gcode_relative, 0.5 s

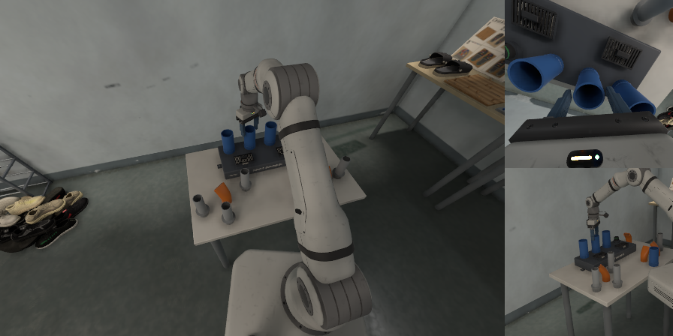R 686 211 159, 1 1 -100, -70 71 0, 66. Base. Camera -1 155 753, 62 4 -79, 6 -100 0

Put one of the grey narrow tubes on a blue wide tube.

G91 G1 X-63.3 Y30.1 Z70.8 A-0.2 B0.1 C31.1 S55.2
